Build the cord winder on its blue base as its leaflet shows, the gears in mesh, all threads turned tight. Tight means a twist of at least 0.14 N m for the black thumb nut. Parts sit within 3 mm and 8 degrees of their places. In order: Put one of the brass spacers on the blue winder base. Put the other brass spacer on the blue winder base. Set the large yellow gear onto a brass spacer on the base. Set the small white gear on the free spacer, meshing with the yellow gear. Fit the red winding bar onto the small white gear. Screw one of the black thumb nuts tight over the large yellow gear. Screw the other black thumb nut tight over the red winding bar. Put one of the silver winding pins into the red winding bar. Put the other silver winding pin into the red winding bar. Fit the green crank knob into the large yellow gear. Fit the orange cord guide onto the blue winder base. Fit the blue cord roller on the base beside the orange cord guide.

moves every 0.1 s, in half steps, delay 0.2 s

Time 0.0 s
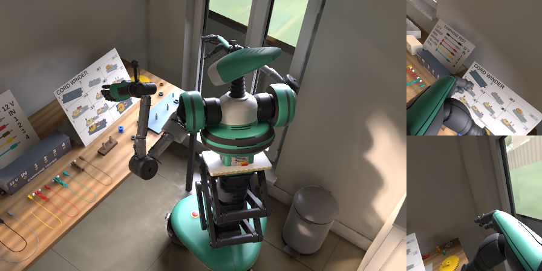C546 R527820714413550507489469594096t515488623i521606624m504606625r487607622l472604602e635860700 L433812626482553583594485530096t515512623i521394624m504394625r487393622l472396602e467860557

hold
Rm500498500
Ri498500500m500481499r500489501l500498501
Ri496500500m500456485r500458494l502476507
Ri495500500m502446462r502437467l506446496
Rm502461457r503452448l507440467
Ri498500500m502484471l504464455
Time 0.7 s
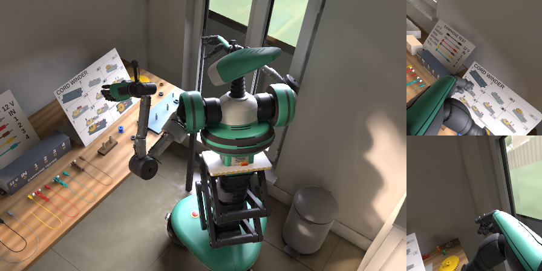C546 R527820714413550507490469594075t515488623i516605624m505551597r489548600l476560604e635860700 L433812626482553583594485530096t515512623i521394624m504394625r487393622l472396602e467860557

Rl501491467
Rm500499494l500501486
Rm500500495r500500495l501500495
Rl501501497
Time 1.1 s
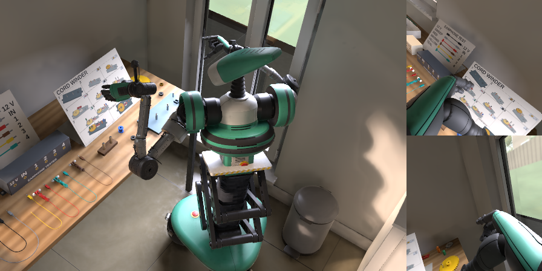C546 R527820714413550507490469594072t515488623i515605624m506543577r490540570l478538563e635860700 L433812626482553583594485530096t515512623i521394624m504394625r487393622l472396602e467860557

R498502497498498501500
R495504491494496501500
R490506487488492503500e501496502
R487510482482490501500e501494502
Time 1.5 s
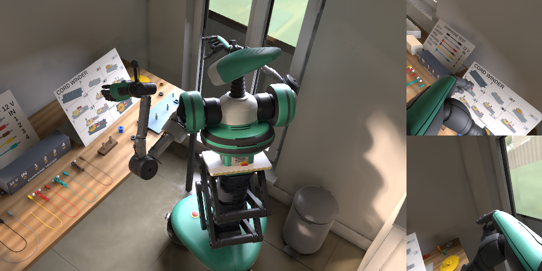C546 R526821713413549504488471595072t515488623i515606624m506543574r490540566l479539560e635861700 L433812626482553583594485530096t515512623i521394624m504394625r487393622l472396602e467860557

R486512476478488502500e501494502
R485514470473486505500e501496502
R482516466468482505500e504494502
R481516460461480504500e501494502
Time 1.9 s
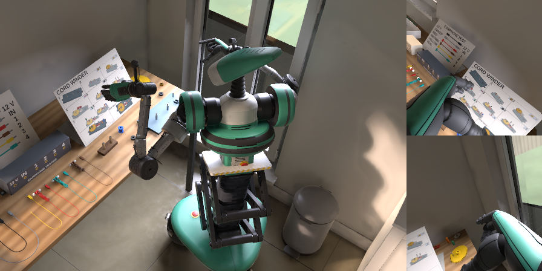C546 R523823707412546488480487597072t515488623i515606624m506543574r490540566l479539560e635859701 L433812626482553583594485530096t515512623i521394624m504394625r487393622l472396602e467860557

R481512456456480505500e499492503
R483510447449478504500e499492503
R485510444444478503500e502492503
R488504440437478503500e501490502
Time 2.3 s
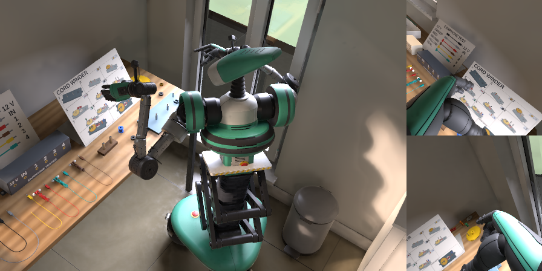C546 R519826697414535462467518593072t515488623i515606624m506543574r490540566l479539560e635858701 L433812626482553583594485530096t515512623i521394624m504394625r487393622l472396602e467860557

R490498439432478503500e501490502
R494490439428478500500e502490503
R497486439422478497500e502490503
R502476441416480496500e502488503
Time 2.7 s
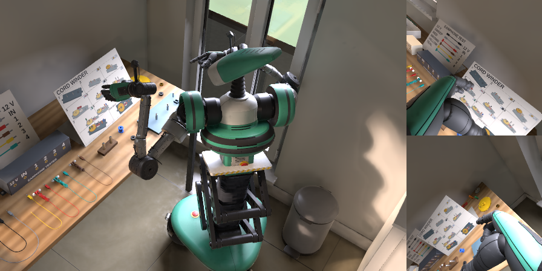C546 R518824684421510440455557569072t515488623i515606624m506543574r490540566l479539560e635856702 L433812626482553583594485530096t515512623i521394624m504394625r487393622l472396602e467860557

R505466446413480493500e502488503
R507458452409482491500e500490504
R509448460405482488500e499488503
R511440471401482486500e499486503
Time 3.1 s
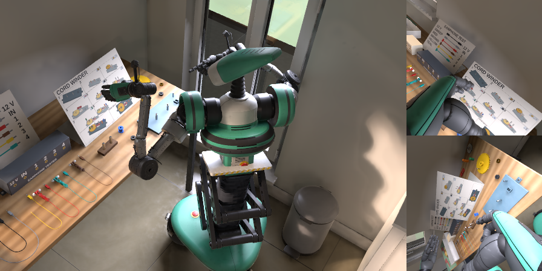C546 R518817675427478435453585524072t515488623i515606624m506543574r490540566l479539560e636854703 L433812626482553583594485530096t515512623i521394624m504394625r487393622l472396602e467860557

R509430483400482484500e500484504
R505422497399484485500e499482505
R502412511397486486500e499480505
R497408530398490488500e500476504
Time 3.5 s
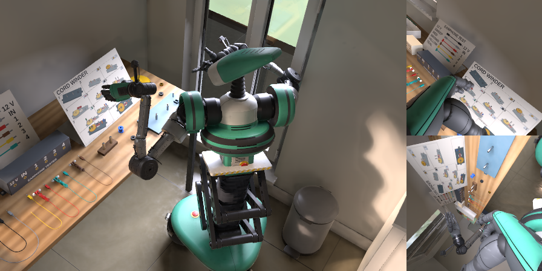C546 R520800672429442460463579451072t515488623i515606624m506543574r490540566l479539560e636850703 L433812626482553583594485530096t515512623i521394624m504394625r487393622l472396602e467860557

R492406546396496489500e500474504
R485412565395502487500e500470504
R479424579396506485500e500468504
R475440591398510484500e500464504
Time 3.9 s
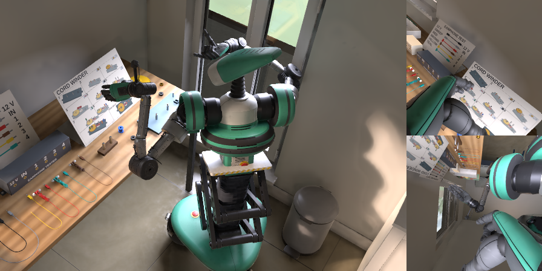C546 R518784682425434499469537413072t515488623i515606624m506543574r490540566l479539560e636844704 L433812626482553583594485530096t515512623i521394624m504394625r487393622l472396602e467860557

R473460597398514481500e500462504
R473484600402518476500
R477506595406520474500
R481526586409520472500e502464499
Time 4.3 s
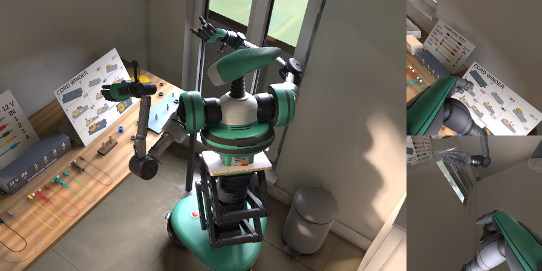C546 R512777706420467550459471414072t515488623i515606624m506543574r490540566l479539560e636836705 L433812626482553583594485530096t515512623i521394624m504394625r487393622l472396602e467860557

R486544575412520468500e502466499
R492556561417520465500e501464497
R500566547423520464500e502464496
R508568530428518464500e504464495
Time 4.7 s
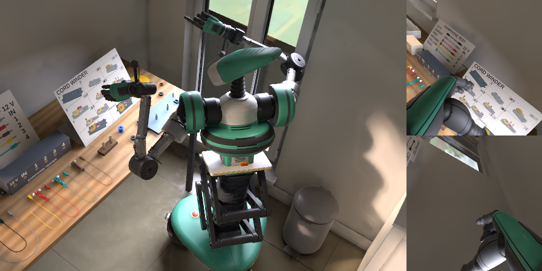C546 R510788721427519565439439449072t515488623i515606624m506543574r490540566l479539560e637829705 L433812626482553583594485530096t515512623i521394624m504394625r487393622l472396602e467860557

R515572517432518463500e504466495
R519566505439516464500e501466495
R523560496446514467500e499468494
R526556489451514468500e503472494
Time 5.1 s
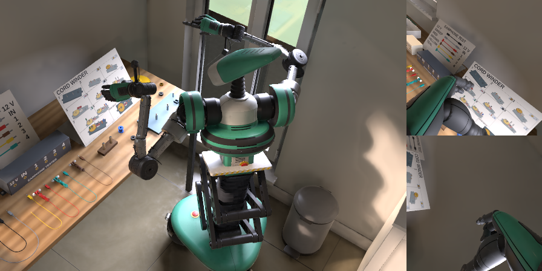C546 R514802723442558557422440482072t515488623i515606624m506543574r490540566l479539560e637822704 L433812626482553583594485530096t515512623i521394624m504394625r487393622l472396602e467860557

R529550483455512471500e503474494
R527544479460510472500e501476495
R527538479466508474500
R525528479472506477500
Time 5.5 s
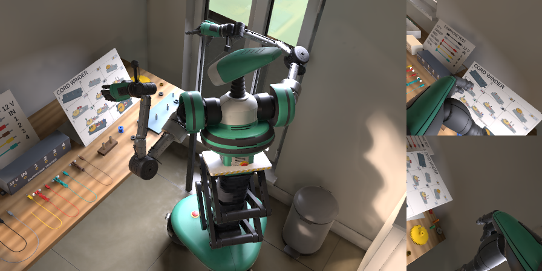C546 R520814720460584538411454507072t515488623i515606624m506543574r490540566l479539560e638817703 L433812626482553583594485530096t515512623i521394624m504394625r487393622l472396602e467860557

R522520482477506481500
R519516484483504487500
R512510488488504491500e502488496
R508506493493502492500
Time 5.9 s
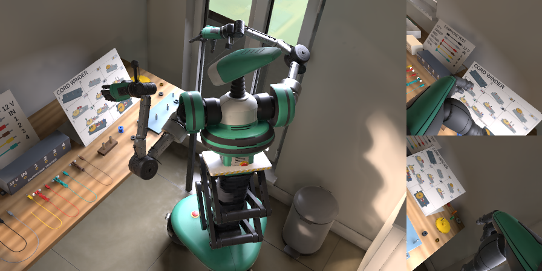C546 R525819715473593524407468517072t515488623i515606624m506543574r490540566l479539560e638815702 L433812626482553583594485530096t515512623i521394624m504394625r487393622l472396602e467860557

hold
hold
hold
hold
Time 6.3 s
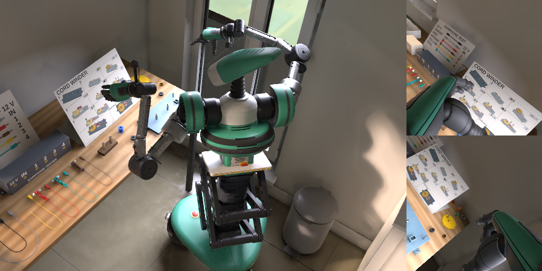C546 R526820714476595522406472519072t515488623i515606624m506543574r490540566l479539560e638814702 L433812626482553583594485530096t515512623i521394624m504394625r487393622l472396602e466860557

B500500505
B499501515
B498502529
B497504541
B497504552
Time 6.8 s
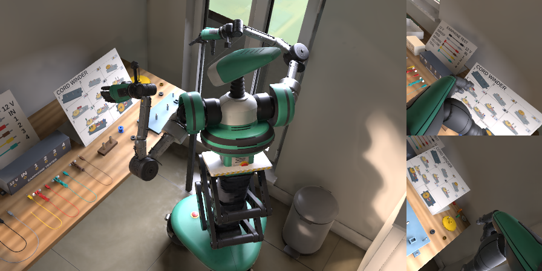C546 R520820712475595520405472514072t515488623i515606624m506543574r490540566l479539560e634814704 L432812618477553582593485535096t515512623i521394624m504394625r487393622l472396602e468860553

R499500498 B497505561
B496505570
B495506577
B495506581
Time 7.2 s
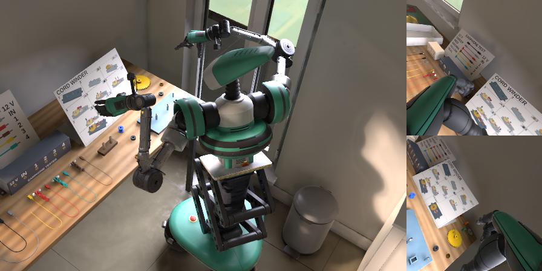C546 R502820702472595516404472500072t515488623i515606624m506543574r490540566l479539560e614814712 L429812596466553577586485548096t515512623i521394624m504394625r487393622l472396602e475860535

B495507584
B495507584
B495506582
B495505578
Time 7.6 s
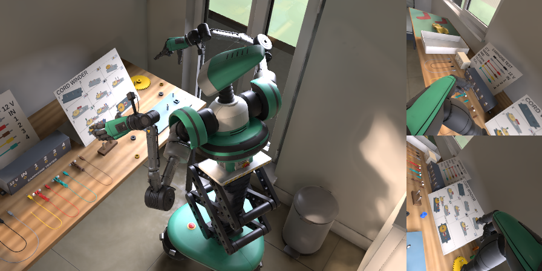C546 R476820678469595509407472475072t515488623i515606624m506543574r490540566l479539560e585814717 L432812558447553566571485569096t515512623i521394624m504394625r487393622l472396602e491860513

B495505572
B496505564
B497505555
B498504544
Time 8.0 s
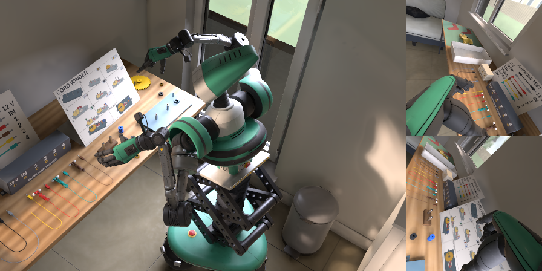C546 R463820659468595503413472459072t515488623i515606624m506543574r490540566l479539560e560814716 L441812533436553556558485580096t515512623i521394624m504394625r487393622l472396602e508860497

B498503532
B499501519
hold
hold
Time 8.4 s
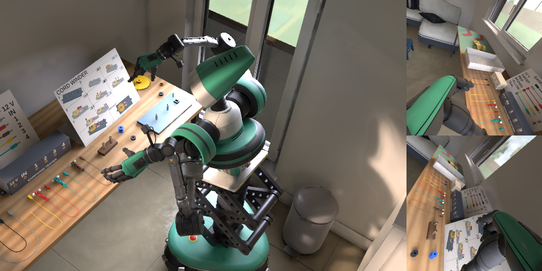C546 R456820647468595500418472451072t515488623i515606624m506543574r490540566l479539560e547814713 L447812519431553549550485585096t515512623i521394624m504394625r487393622l472396602e518860490

hold
hold
hold
hold
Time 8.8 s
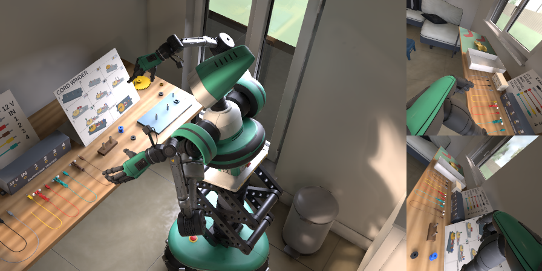C546 R456820647468595500418472451072t515488623i515606624m506543574r490540566l479539560e547814713 L447812519431553549550485586096t515512623i521394624m504394625r487393622l472396602e518860490

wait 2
E489501
E466503
E434506
E400508
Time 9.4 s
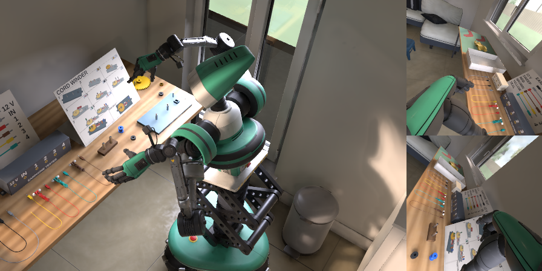C546 R456820647468595500418472451072t515488623i515606624m506543574r490540566l479539560e547814713 L447812519431553549550485586096t515512623i521394624m504394625r487393622l472396602e518860490

E371511
E350512
E340514
E340513
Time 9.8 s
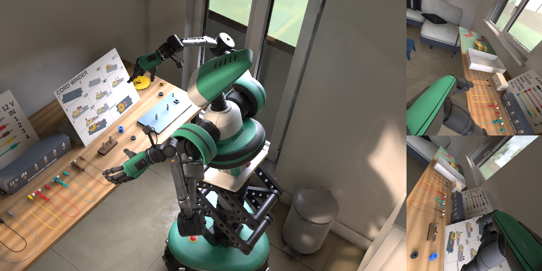C546 R456820647468595500418472451072t515488623i515606624m506543574r490540566l479539560e547814713 L447812519431553549550485586096t515512623i521394624m504394625r487393622l472396602e518860490

E352513
E374511
E404508
E440505
